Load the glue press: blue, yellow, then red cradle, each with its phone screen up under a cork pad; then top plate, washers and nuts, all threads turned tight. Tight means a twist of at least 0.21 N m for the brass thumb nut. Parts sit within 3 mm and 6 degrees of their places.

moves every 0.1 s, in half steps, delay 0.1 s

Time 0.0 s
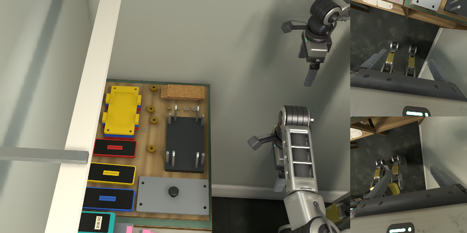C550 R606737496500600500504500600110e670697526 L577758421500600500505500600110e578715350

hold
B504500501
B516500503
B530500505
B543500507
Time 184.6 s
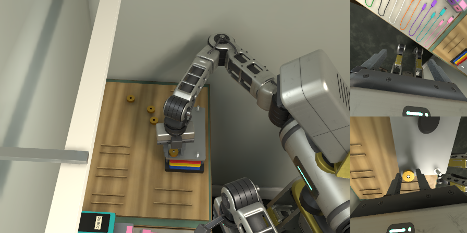C550 R510797461500600500598500521038e546742524 L540758369500600500469500595110e572718306

R500500500500392500500
R500500500500392500500
R500500500500392500500
R500500500500392500500
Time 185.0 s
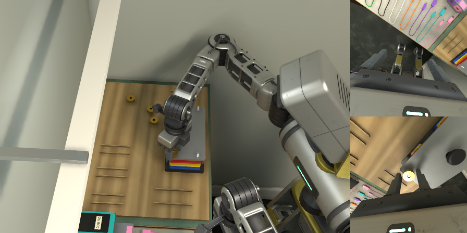C550 R510797461500600500550500586038e546742524 L540758369500600500469500595110e572718306

R500500500500392500500
R500500500500392498500e498494500
R500500500500392498500
R500500500500396500500
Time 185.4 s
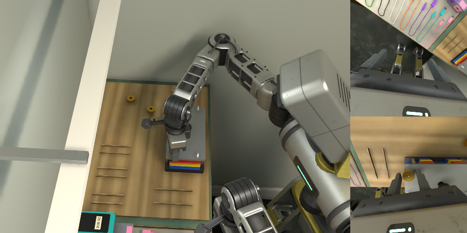C550 R510796461500600500471500596038e546742524 L540758369500600500469500595110e572718306

R500502500500414500500
R500500500500442500462
R500500500500490500500
R500500500500538500500
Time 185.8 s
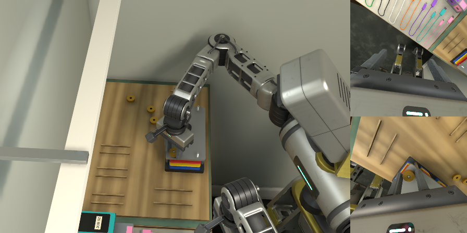C550 R510797461500600500426500567027e546742524 L540758369500600500469500595110e572718306

R500500500500576500500
R500500500500598502500
R500500500500606502500
R500500500500608500500e498496500
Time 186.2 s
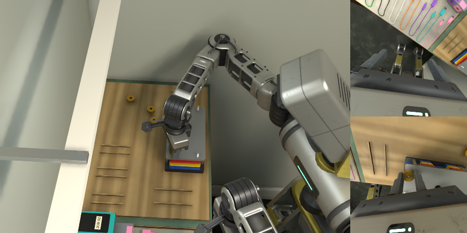C550 R510797461500600500477500597027e546742524 L540758369500600500469500595110e572718306

R500500500500608500500
R500500500500608500500
R500500500502608500500
R500500500502608500500
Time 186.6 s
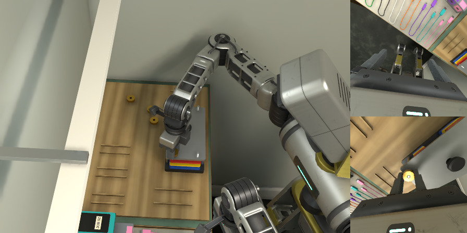C550 R510797461500600500556500583027e546742524 L540758369500600500469500595110e572718306

R500500500500608500500
R500500500500608500500e498496500
R500500500502610500500
R500500500500610500500
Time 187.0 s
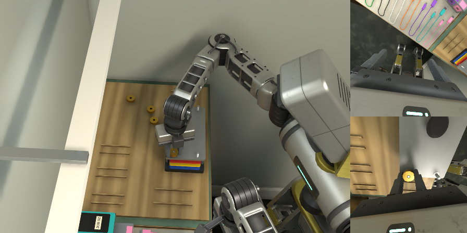C550 R510797461500600500599500515027e546742524 L540758369500600500469500595110e572718306

R500500500500608500500
R500500500502608500500
R500500500500608500500
R500500500500608500500e498496500
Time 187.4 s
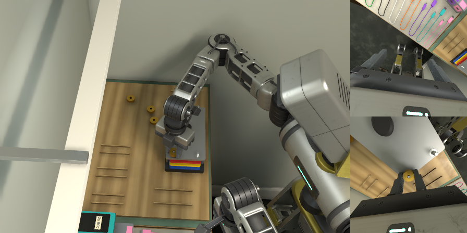C550 R511797461500600500578500437027e546742524 L540758369500600500469500595110e572718306

R500500500502608500500
R500500500500608500500
R500500500500608500500
R500500500502610500500
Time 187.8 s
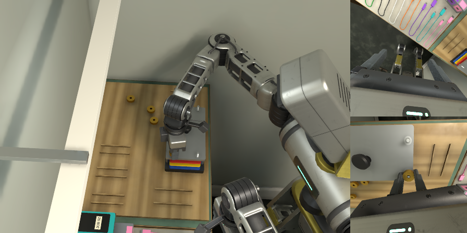C550 R511797461500600500507500400027e546742524 L540758369500600500469500595110e572718306

R500500500500610500500
R500500500500608500500e498496500
R500500500502608500500
R500500500502608500500
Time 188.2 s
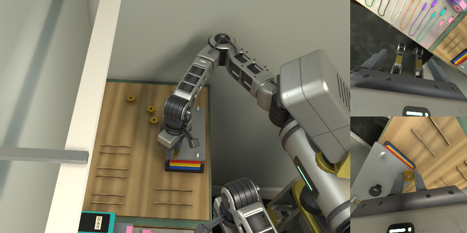C550 R511797461500600500431500428027e546742524 L540758369500600500469500595110e572718306

R500500500500608500500
R500500500500604500500
R500500500502586500500
R500500500500562500511
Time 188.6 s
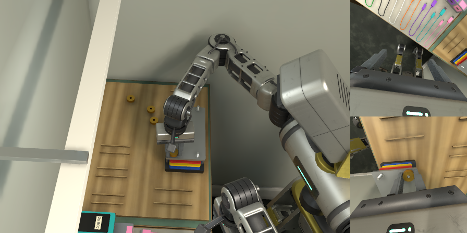C550 R510797461500600500400500498027e546742524 L540758369500600500469500595110e572718306

R500500500500532500500
R500500500502510500500
hold
hold
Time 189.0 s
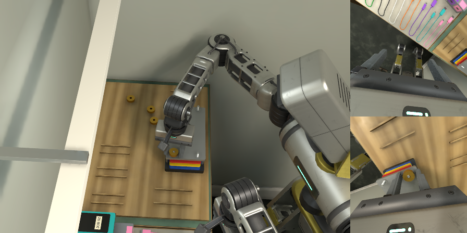C550 R510797461500600500402500520038e546743524 L540758369500600500469500595110e572718306

hold
R500500500500476500500
R500500500500450500500e500494502
R500500500500424500500
R500500500500404498500
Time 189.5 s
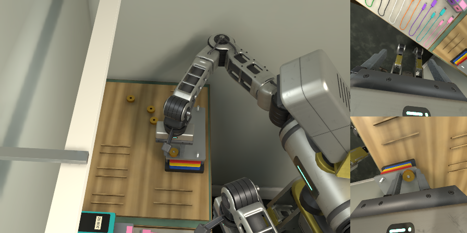C550 R510797461500600500400500501038e546742524 L540758369500600500469500595110e572718306

R500500500500394498500
R500500500500392500500
R500500500500392500500
R500500500500392500500
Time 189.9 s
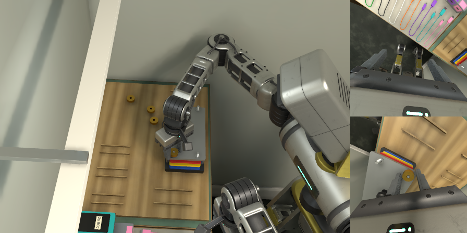C550 R510797461500600500428500431038e546742524 L540758369500600500469500595110e572718306

R500500500500392500500e500496502
R500500502500392498500
R500500500500392498500
R500502500500392500500
